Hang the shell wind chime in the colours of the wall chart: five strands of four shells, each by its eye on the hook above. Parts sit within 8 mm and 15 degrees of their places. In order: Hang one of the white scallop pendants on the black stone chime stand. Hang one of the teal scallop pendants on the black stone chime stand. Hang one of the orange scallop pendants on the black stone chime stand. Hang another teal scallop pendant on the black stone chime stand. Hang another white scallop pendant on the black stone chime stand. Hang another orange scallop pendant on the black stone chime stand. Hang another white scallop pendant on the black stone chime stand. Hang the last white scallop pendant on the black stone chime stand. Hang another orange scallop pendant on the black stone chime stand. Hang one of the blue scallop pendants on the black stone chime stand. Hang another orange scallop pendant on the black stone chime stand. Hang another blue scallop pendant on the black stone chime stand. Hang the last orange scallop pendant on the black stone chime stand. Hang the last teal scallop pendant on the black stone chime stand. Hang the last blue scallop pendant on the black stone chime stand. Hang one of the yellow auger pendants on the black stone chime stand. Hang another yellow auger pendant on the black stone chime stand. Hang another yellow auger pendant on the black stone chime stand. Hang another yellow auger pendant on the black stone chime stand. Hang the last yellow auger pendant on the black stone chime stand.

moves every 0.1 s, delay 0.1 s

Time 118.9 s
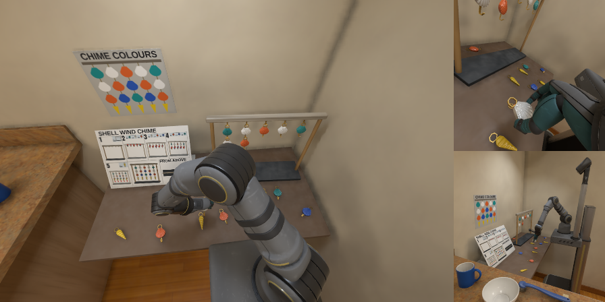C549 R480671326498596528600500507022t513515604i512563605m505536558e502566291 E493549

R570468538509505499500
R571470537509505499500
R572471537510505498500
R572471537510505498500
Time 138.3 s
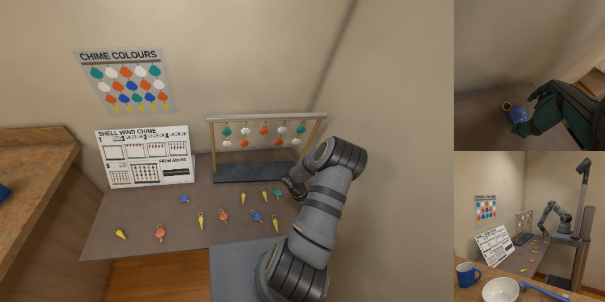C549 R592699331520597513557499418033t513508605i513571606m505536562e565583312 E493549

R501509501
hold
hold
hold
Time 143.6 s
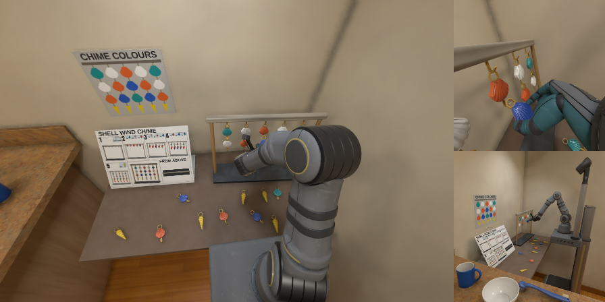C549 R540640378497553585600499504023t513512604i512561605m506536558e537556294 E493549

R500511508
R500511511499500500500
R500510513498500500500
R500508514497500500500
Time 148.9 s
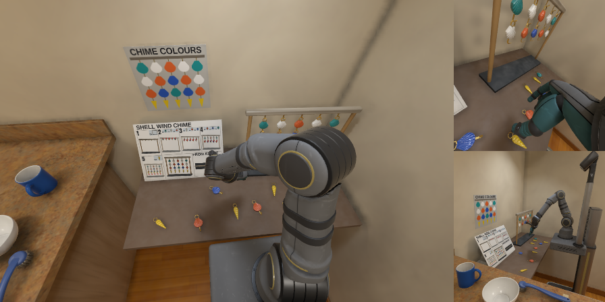C549 R505655345483596524597511523033t513508604i512571606m506536562e526552287 E493549

B498514500
hold
hold
hold
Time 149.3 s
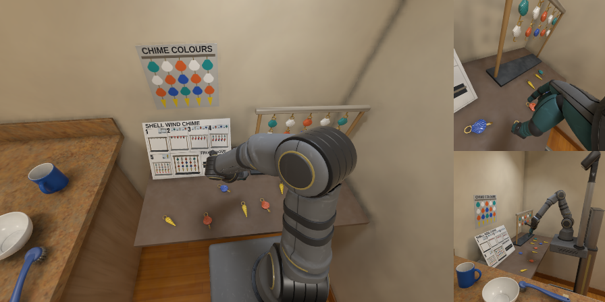C549 R509654349483596524597511523033t513508604i512571606m506536562e531551291 E493549

hold
hold
hold
R495505496498499500500
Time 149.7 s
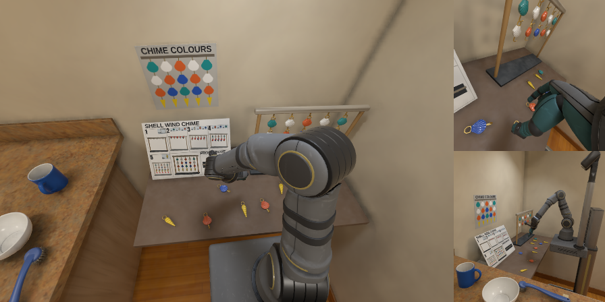C548 R506655352483596524597511523033t513508604i512571606m506536562e529552294 E493549

R488510491495498499500
R477520483491497499500
R469527476488496498500
R461536470487495496500
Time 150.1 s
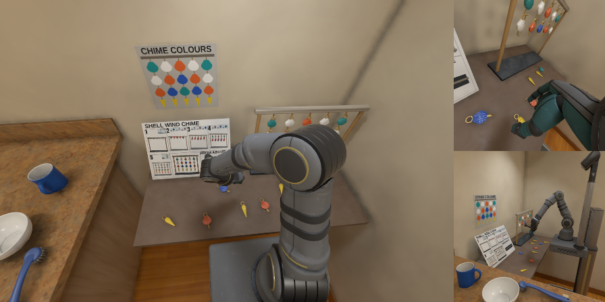C548 R501659348484597518596512524033t513508604i512571606m506536562e528554297 E493549

R456541467487494495500
R454545465490494493500
R456547465493494492500
R461546469497495491500
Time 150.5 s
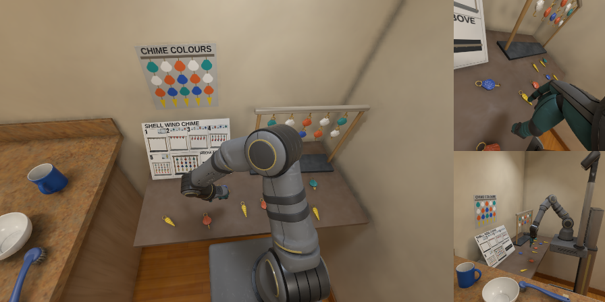C548 R487673337490599503595509529033t513508604i512571606m506536562e519564309 E493549

R468544474499495492500
R478537482500497494500
R487529489501498497500
R494517495501499499500
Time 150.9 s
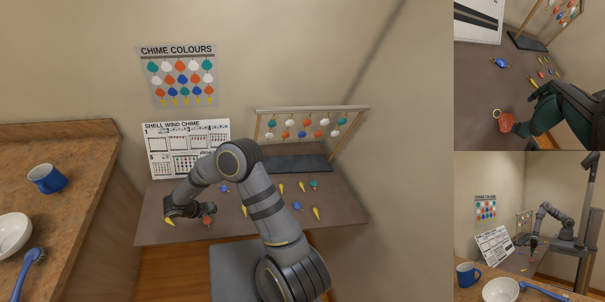C548 R477688328499600501594500534033t513508604i512571606m506536562e504579316 E493549

hold
hold
hold
R501509501
R501519501
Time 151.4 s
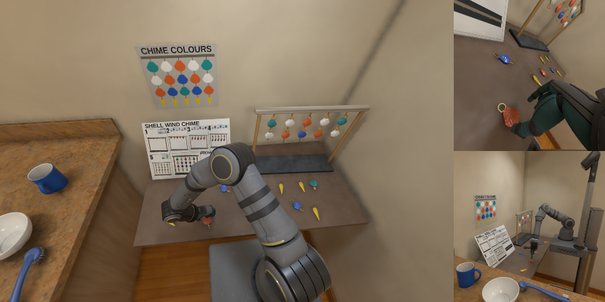C548 R476691327500600502594500534033t513508604i512571606m506536562e501583316 E493549

R501526501
R501526500
R500521500
R501515500
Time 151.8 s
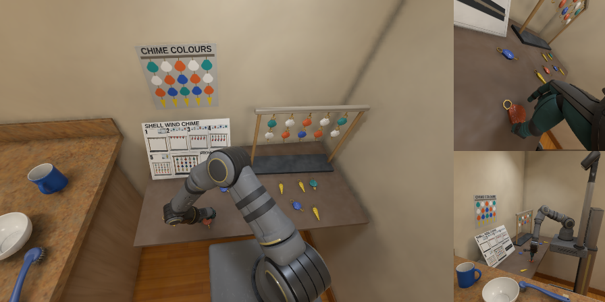C548 R476698328500600502594500534033t513508604i512571606m506536562e498588318 E493549

R501508501
R501504500
hold
hold
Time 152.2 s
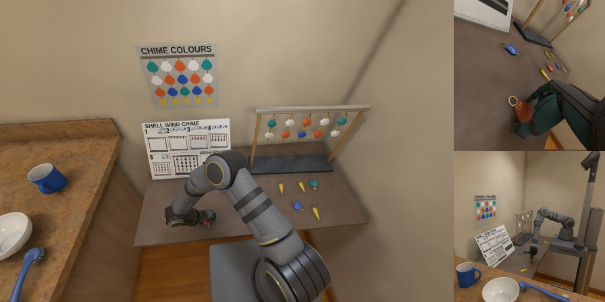C548 R476702327500600502594500534033t513508604i512571606m506536562e497591318 E493549

Rt500503500i501498500
Rt499505500i500496500
Rt500505500
Rt500505500i500496500
Rt500504500i500496500
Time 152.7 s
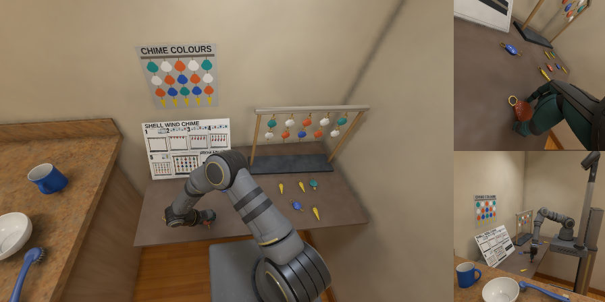C548 R476702327500600502594500534027t513512604i512569606m506536562e497591318 E493549

Rt500504500i500495500
Rt500504500i500495500
Rt500504500i500495500
Rt500501500i501494500
Rt500502499i501495499
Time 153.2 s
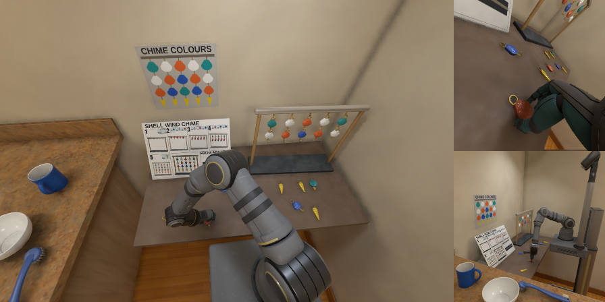C548 R476702327500600502594500534022t513516605i512566606m506536562e497591318 E493549

Rt500503499m500500498
Rt500505499i500495499m500500497
hold
Rm500500498
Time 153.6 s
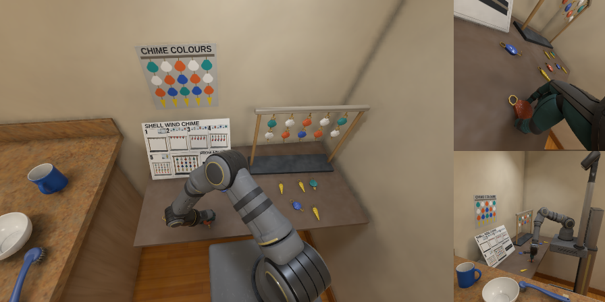C548 R476702327500600502594500534022t513516604i513565605m506536561e497591318 E493549

Rm500500498
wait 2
R501490500
R503478501
R510462508505501502500
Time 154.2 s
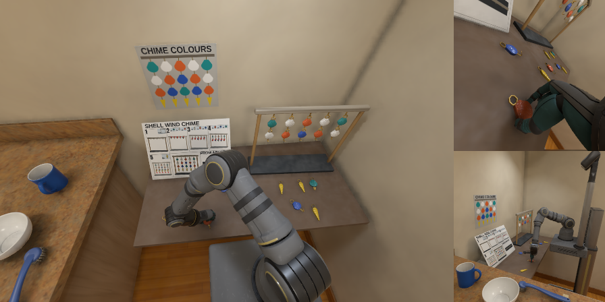C548 R475702327499600502594500534022t513516604i512564605m506536558e497591318 E493549

R521453516510503503500
R534449526516506503500
R544451534518508503500
R552456540520508503500
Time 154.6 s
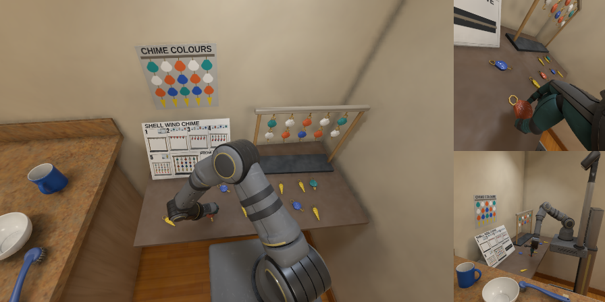C548 R481688332497599511595500532022t513516604i512564605m506536558e504578315 E493549

R556461543520509503500
R558465545520509503500
R559467545519509503500
R559469546518508503500
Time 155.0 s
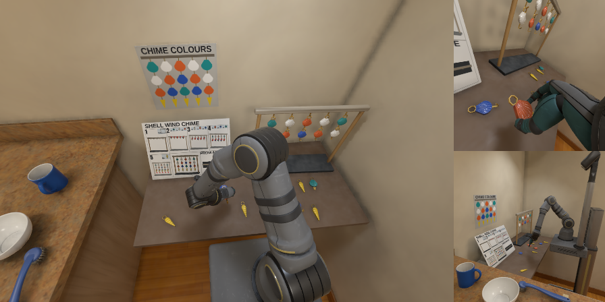C548 R498674346495594534598497522022t513516604i512564605m506536558e514565309 E493549

R560470546517507503500
R560471547517507502500
R560472548516507502500
R559474550516506503500
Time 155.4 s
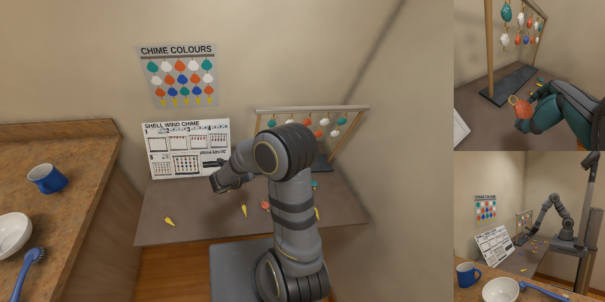C548 R518663362496585553599497512022t513516604i512564605m506536558e523559304 E493549

R558477552515505503500
R553483551514504503500
R546489549512503502500
R534497541509502502500
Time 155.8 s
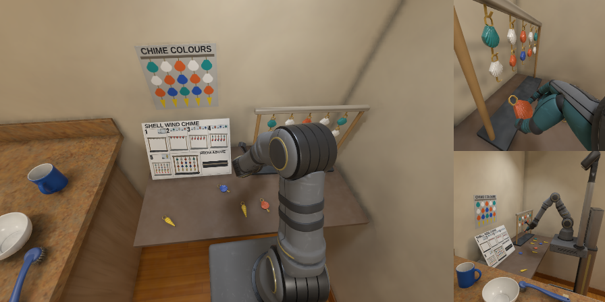C548 R538655380497574567600499505022t513516604i512564605m506536558e529558304 E493549

R523502532506501501500
R511504520
hold
hold
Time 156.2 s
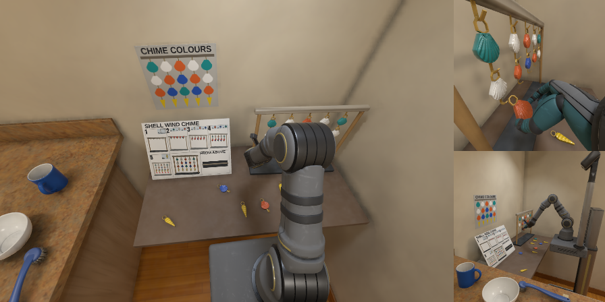C548 R547654391497569573600500504022t513516604i512564605m506536558e532562309 E493549

hold
R500500500
hold
R500501501
R500503504501501501500
R499505506
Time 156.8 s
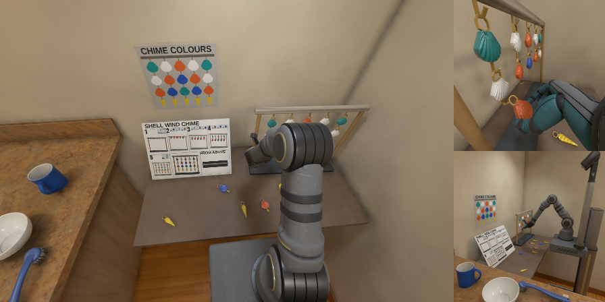C548 R547655392497568573600500504022t513516604i512564605m506536558e532562310 E493549

R499507507
R500506507501500500500
R500507507
R501507507
